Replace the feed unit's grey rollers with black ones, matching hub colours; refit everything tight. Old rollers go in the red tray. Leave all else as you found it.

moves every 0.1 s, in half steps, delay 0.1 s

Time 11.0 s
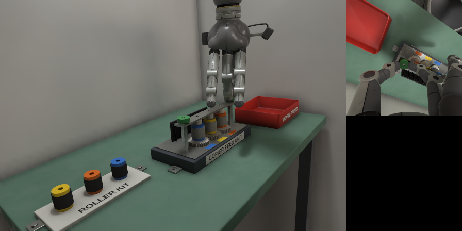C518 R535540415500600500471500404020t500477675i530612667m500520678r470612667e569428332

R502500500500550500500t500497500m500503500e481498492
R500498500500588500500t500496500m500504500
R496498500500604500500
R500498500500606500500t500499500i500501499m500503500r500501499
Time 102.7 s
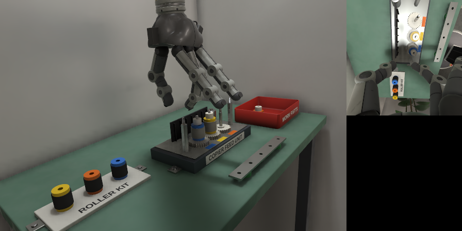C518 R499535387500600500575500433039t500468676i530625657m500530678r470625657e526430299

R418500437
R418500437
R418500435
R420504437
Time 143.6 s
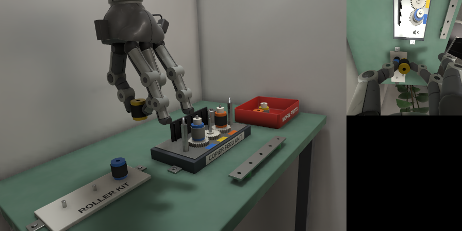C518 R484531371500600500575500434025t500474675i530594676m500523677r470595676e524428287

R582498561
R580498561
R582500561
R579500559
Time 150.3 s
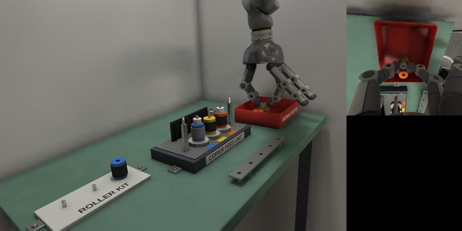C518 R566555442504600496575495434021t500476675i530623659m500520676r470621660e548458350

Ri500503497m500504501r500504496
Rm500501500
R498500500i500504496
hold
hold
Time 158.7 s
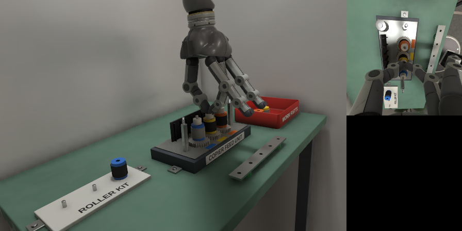C518 R519543397504600497574495433000t500488675i530614666m500510677r470614666e527434310

R500530500
R500534500t500510496i500501499m500483493r500501499
R500536500
Rt500511496m500481492
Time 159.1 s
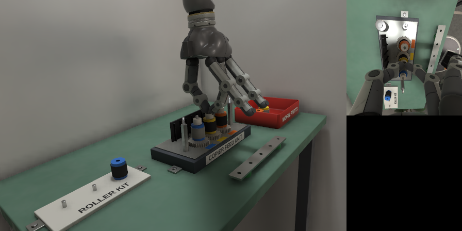C518 R519543397504600497574495433000t500489674i530617664m500511676r470617664e527434310

hold
Rt500510496i500502498m500479491r500502498
hold
R500530500t500508497i500504496m500481492r500504496
R500522500t500499499i500505496m500493497r500505496
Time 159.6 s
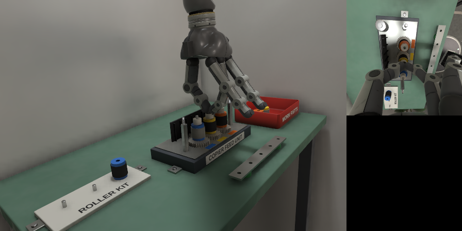C518 R519543397504600497574495433000t500490673i530613667m500511676r470613667e527434310

R500514500t500489502i500513489m500507501r500513489
R500506500t500485503m500512502
R498500502t500483504i500510492m500514503r500510491
R500500500t500484503r500505496
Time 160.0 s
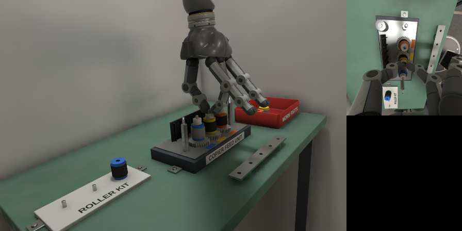C518 R519543397504600497574495433012t500482674i530621661m500517677r470621661e527434310

R500502500t500494501m500503501r500505496
R500508500t500499500
R500512500t500502500m500499500r500502498
R500512500
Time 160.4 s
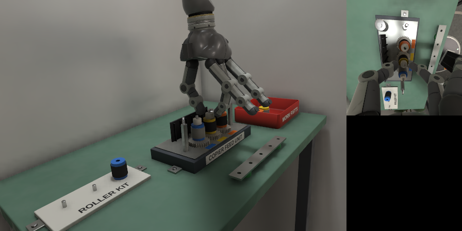C518 R519545397504600496575495434027t500473676i530625657m500523678r470624658e527434310

R502510500t500502500
hold
hold
hold
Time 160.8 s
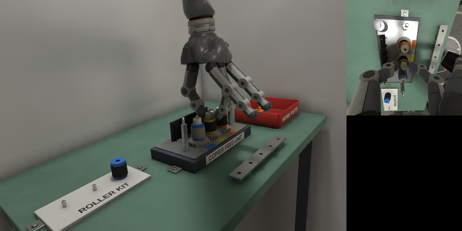C518 R519546397504600497575495434024t500475676i530625657m500523678r470623659e526435311

Rt500506500m500494500r500502498
hold
Rt500506500m500494500
Rt500499500m500494500
Rm500493499
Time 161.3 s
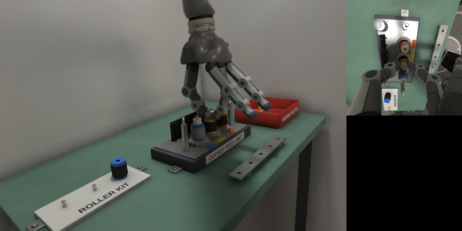C518 R519546397504600497575495434016t500479677i530625657m500518679r470622659e526435311

Rt500505498i500499500m500494497r500502498
Rt500509497i500496503m500492496r500499500
Rt500510497i500493506m500491496r500497502
Rt500509497i500494505m500490496r500496503
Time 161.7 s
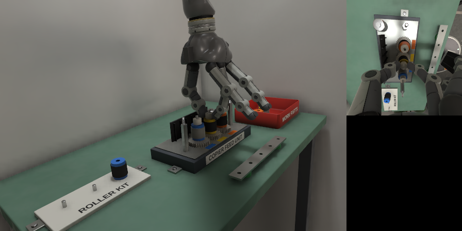C518 R519546397504600497575495434014t500479676i530622659m500516678r470619662e526435311

Rt500509497i500492506m500488496r500498502
R500498500t500510497i500492506m500487495r500499500
R500496500i500492505m500486494r500499500
Rt500511496i500492505m500485494r500498501
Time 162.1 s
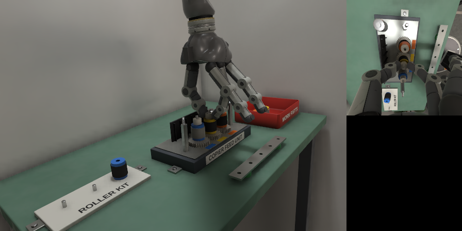C518 R519546397504600496575495434013t500480676i530613666m500516678r470613666e526435311

R500496500i500492505m500483493r500492505
Rt500512495i500492505m500482492r500492505
Ri500492504r500492505
Ri500491504r500492504
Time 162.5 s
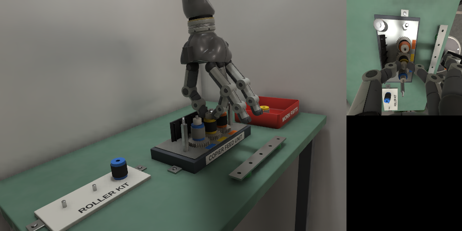C518 R519546397504600496574495434012t500481676i530603672m500516678r470606671e526435311

Rt500506498i500498501m500491497r500498501
Rt500499500i500505498m500499500r500504498
Rt500498500m500501500
Rt500497500i500504498m500502500
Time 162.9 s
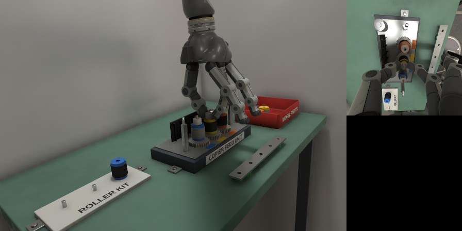C518 R519546397504600496574495434015t500480676i530602673m500517679r470605672e526435311

Rt500497500m500503499
Rt500493500i500506496m500508499r500505496
Rt500489500i500513491m500512500r500511492
Ri500515490r500513490
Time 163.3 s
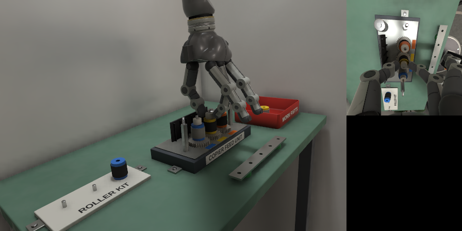C518 R519545397504600497575495434025t500475676i530607670m500523678r470609669e527435311

Ri500514490m500506500r500512491
Ri500509493r500508494
Rr500505496
hold
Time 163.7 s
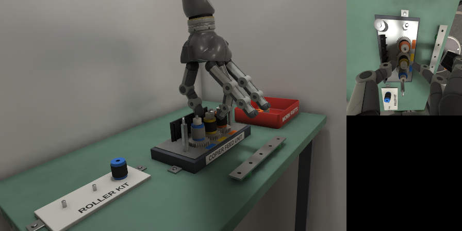C518 R519546397504600497575495434040t500467676i530622659m500531678r470624658e527435311

R498492496i500502499
R493478493500500502500r500502498
R481476478502500504500
R465490456
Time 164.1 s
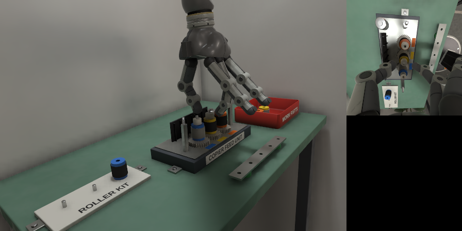C518 R518543396503600497575496433041t500467676i530625657m500531678r470622659e527434310

R460516452502500502500
R477542473504500504500
R493550491e495508505
R500538498
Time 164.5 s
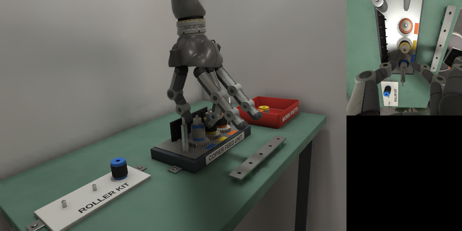C518 R511548388501600500575499433041t500467676i530624658m500531678r470622659e526431303

R500522500500500502500
hold
hold
hold
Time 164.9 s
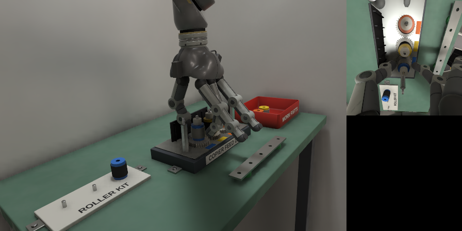C518 R511552388500600500575500433041t500467676i530624658m500531678r470622659e525433305

hold
Rt500506500m500495500r500502498
hold
Rt500506500m500495500
Rt500506500m500495500r500503497
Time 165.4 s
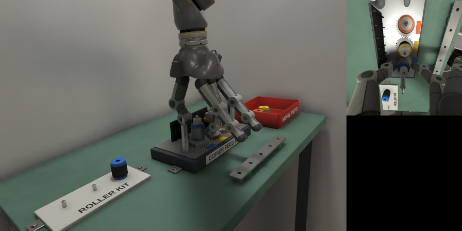C518 R511552388500600500575500433033t500471676i530624658m500527678r470622660e526433305

Rt500501500m500495500
Rt500502499m500499500
Rt500514495i500499501m500480493r500501499
Rt500528488i500496503m500462481r500498501
Rt500537481i500492507m500450469r500495504
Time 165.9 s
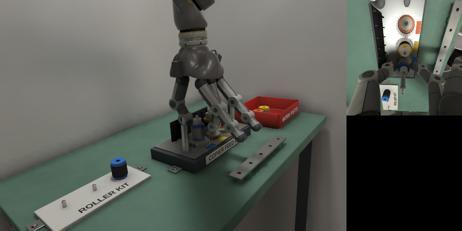C518 R511552388500600500575500433027t500473676i530623658m500524678r470621660e526433305

Rt500536482i500492507m500451470r500493505
Ri500492506m500451470r500495504
Ri500492506r500497502
Rr500499500
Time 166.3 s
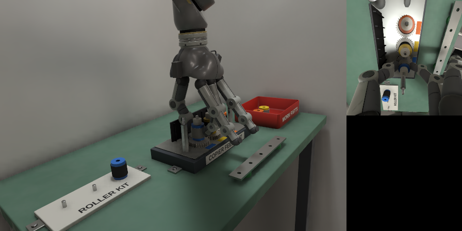C518 R511552389500600500575500433024t500475675i530614666m500522677r470609669e525433305

hold
R500496498i500499500r500501499
R500494498
R500490498
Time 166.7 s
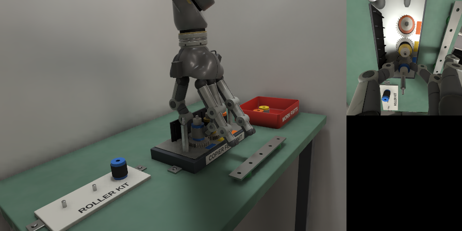C518 R511552389500600500575500433024t500475675i530608670m500522677r470603673e525433305

R500486498
R500482498
R500480498
R500482498t500533485m500453473
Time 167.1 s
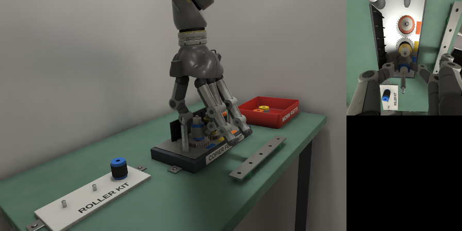C518 R511551389500600499575499433024t500475675i530602674m500522677r470603673e526432304

R500486498t500534484m500453472
R500476498t500535483m500450470
R500466498
R500450498500502500500
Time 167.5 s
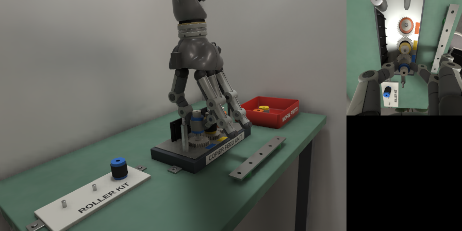C518 R511547388500600500575500433024t500475675i530602674m500522677r470603673e527431303

R502432500500506500500t500533485m500453473r500504497
R520434514500518500500t500528488i500504498m500459479r500503498
R549454537500534500500t500522491i500502499m500466484r500501499
R571476554500546500500t500521492i500503498m500468485r500503498
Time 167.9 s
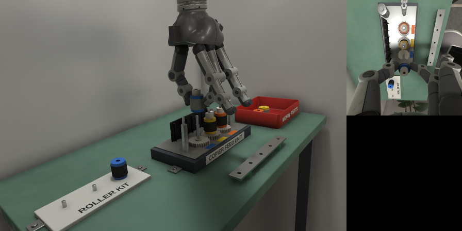C518 R513534389500600500570500428024t500476675i530602674m500523677r470602674e531427300

R577492559500550500500t500525490i500503498m500463482r500505497
R580498561500548500500t500528488m500458478r500507495
R580500561500548500500t500532485i500504497m500454473
R582500561500550500500t500535483m500450469r500506496
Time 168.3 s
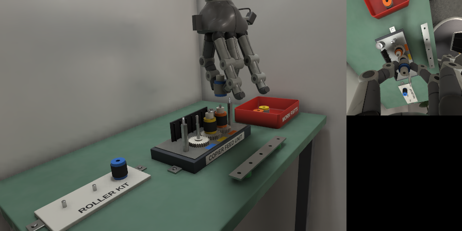C518 R529531402500600500539500408024t500475675i530603673m500523677r470602674e531430308

R579500559500548500500
R579500559500548500500i500505497
R579500559502548500500
R581500559502548498500
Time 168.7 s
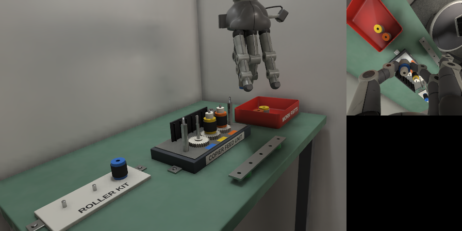C518 R547531415499600499502499400024t500476675i530602674m500523677r470603673e533437321

R579502559500550500500
R575512558502550500500
R573528554502548500500
R555544542502542500500
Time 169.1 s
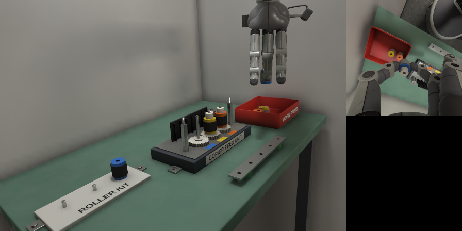C518 R565532429500600499464500407024t500476675i530607671m500523677r470603673e537447336

R535556526502536500500
R515554510502526500500e484546522
R502542502e477540511
R498526500
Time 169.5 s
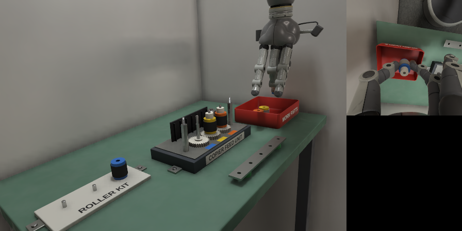C518 R574543435500600499439499421024t500476675i530607671m500523677r470603673e539458345

Rt500532485m500452472
Rt500527488i500498501m500458478r500502498
R500500500500500500500t500522492i500496502m500466484r500501500
Rt500516495i500497501m500473489
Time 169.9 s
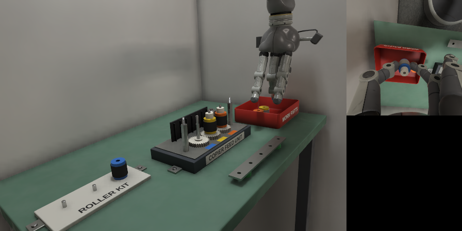C518 R574546435500600500439500421024t500476675i530607671m500523677r470603674e537461345

R500508500t500513496i500503498m500478492r500504497
R500520498t500512496i500507496m500481493r500503498
R500536498t500512496i500508495m500482493r500500499
R500552498t500511497m500483494r500497501
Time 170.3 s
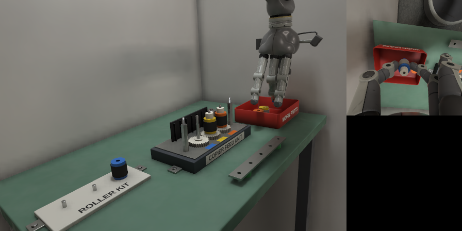C518 R574549435500600500439500421025t500475676i530601675m500523678r470604672e537462345

R500554498t500510497i500504497m500484494
R500544500r500495503
R500530500t500512496m500482493r500495503
R500520500t500510497m500484494r500495502
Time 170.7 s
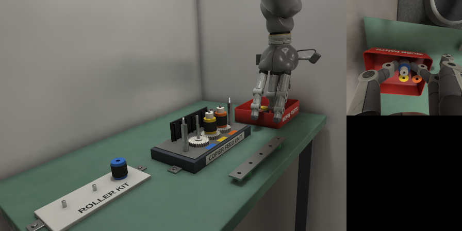C518 R574559435500600500439500421026t500474676i530602674m500523678r470601674e535467347

R500510500t500509497m500486495r500498501
Rr500499500
Rt500511496m500483494r500498500
Rt500513496i500506496m500480493r500498500
Rt500515495m500477491r500499500
Rt500507498i500503498m500488496
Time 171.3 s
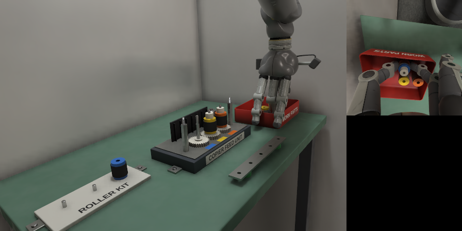C518 R574562435500600500439500421027t500474676i530601675m500524678r470595676e535468348

Rt500499500i500500501m500500501r500501500
Rt500498500m500502500
Rt500497500m500503500
Rt500496500m500503500
Rt500495500i500507496m500504500r500508496
Ri500509494r500517491
Ri500515489r500517490
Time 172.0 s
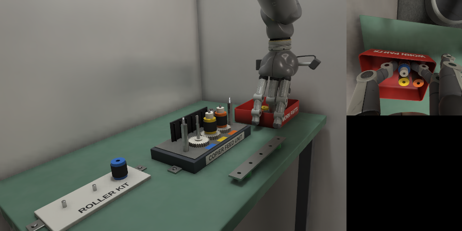C518 R574562435500600500439500421034t500470676i530602674m500528678r470597675e535468348

Ri500511492r500516489
Ri500517487r500513490
R500490500r500511492
R500474500i500511491
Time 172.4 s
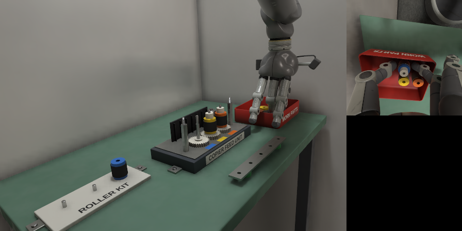C518 R574562435500600500439500421039t500468676i530613667m500530678r470618663e535468348

R498450500500498500500r500503497
R498430498500494500500i500503497
R489416491500486500500r500503498
R474412483500476500500r500503497
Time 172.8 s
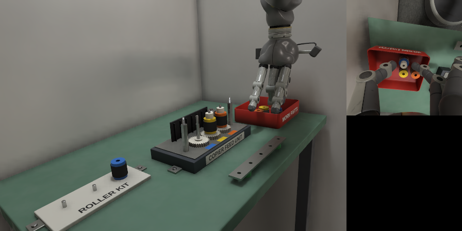C518 R573552435500600500440500420039t500468676i530623658m500530678r470622660e536463346

R452428469498470500500i500503497
R432454455498470500500i500504496
R418476449500470500500
R413490446500468498500
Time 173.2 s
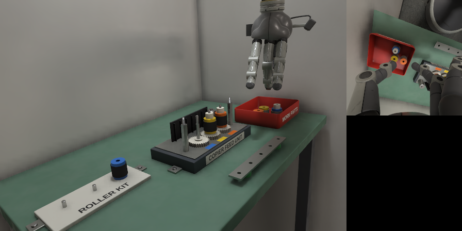C518 R564537428500600500458500409039t500468676i530622660m500530678r470624657e533451336

R415498443498468498500i500503497
R415500445498468500500
R415500445498470500500
R413500444498470500500
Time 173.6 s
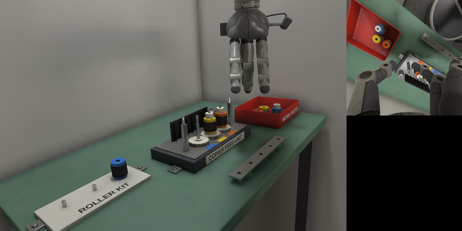C518 R544535416500600501482501402039t500468676i530621660m500530678r470624657e525444321

R413500446498470500500i500503497
R415500445500468500500
R415500445500468500500
R415500443498470500500i500503497
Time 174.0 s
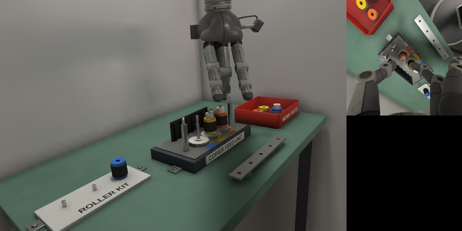C518 R525535404500600501507501400039t500468676i530620661m500530678r470624657e520439308

R415500445498470500500
R413500446500468500500i500503497
R415500445500468500500i500503497
R415500443498470500500i500506494
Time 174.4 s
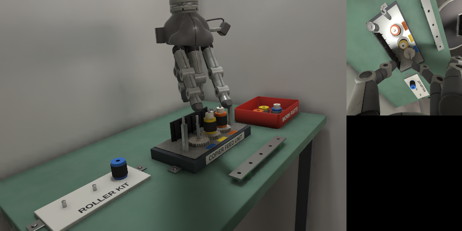C518 R506535391500600500531500405039t500468676i530618663m500530678r470624657e518437297

R415500445498470500500
R415500445500468500500
R415504443500468502500
R415512445500470502500
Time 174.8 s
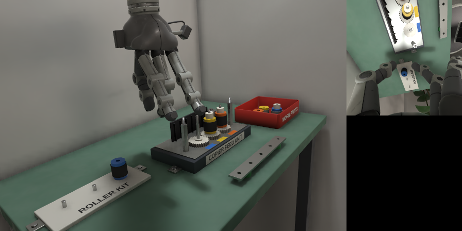C518 R486535379501600500553500415039t500468676i530618662m500530678r470624657e515436289

R426528454500470500500
R444548464500472500500
R465552478498480502500
R487544491498488502500
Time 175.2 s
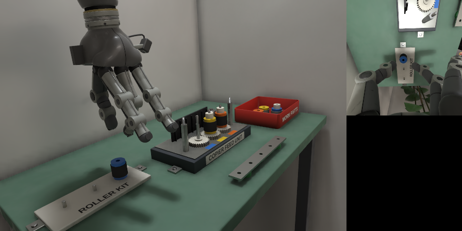C518 R470542368501600500571500430039t500468676i530619662m500530678r470624657e512439285

R498528498
hold
R502500500500500500500
hold
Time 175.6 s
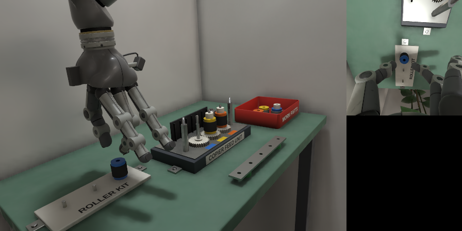C518 R468548367500600500575500434039t500468676i530619662m500530678r470624657e510442285

hold
R500516500t500497500m500504500
R502534500
R502546500t500497500
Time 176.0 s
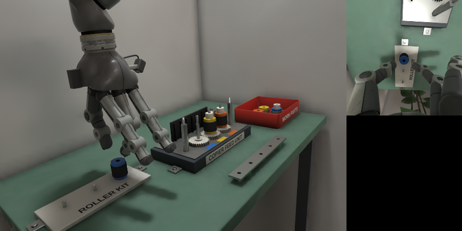C518 R468551367500600500575500434042t500467676i530619662m500531678r470624657e509442286

R502546498
R502538498
R500524500
R500510502
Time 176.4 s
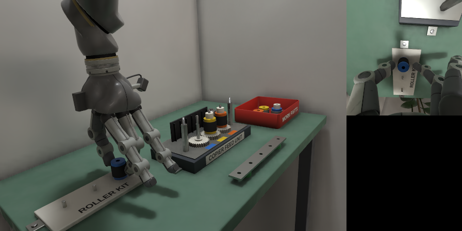C518 R469560367500600500575500434046t500464676i530619662m500533678r470624657e507446287

hold
hold
Rt500505500m500496500
Rm500495500
Rt500505500
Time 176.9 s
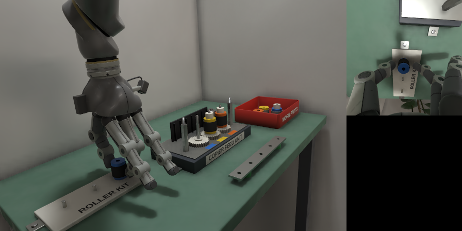C518 R469561367500600500575500434043t500466676i530619662m500532678r470624657e506447287

Rt500505500m500495500
Rt500505500m500496500
Rt500505500m500496500
Rt500505500m500496500
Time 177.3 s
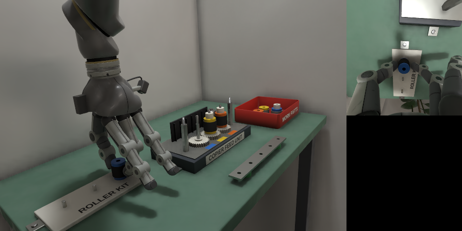C518 R469561367500600500575500434031t500472676i530619662m500526678r470624657e506447287

Rt500500499m500496500
Rt500504499m500495499r500499501
Rt500511496i500502498m500484494r500494505
Rt500519493i500499501m500474489r500493506
Rt500519493i500495504m500472488r500492506
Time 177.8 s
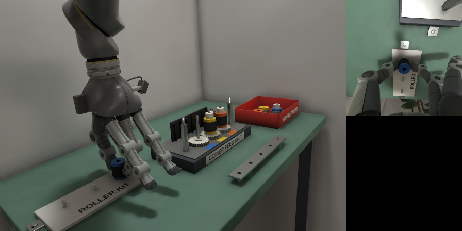C518 R469561367500600500575500434027t500473676i530618662m500524678r470623658e506447287

Rt500519493i500494504r500492506
Ri500494504r500492506
R500498498i500494504r500492505
R500490498i500492505r500492505
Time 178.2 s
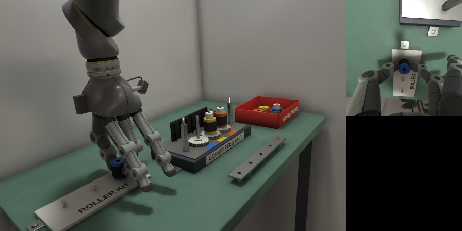C518 R469561367500600500575500434025t500475675i530611668m500523677r470613666e506447287

R502476500r500492505
R502456500i500495503r500492505
R504436502i500496502r500492505
R511418505t500516495i500496502m500476491r500492504
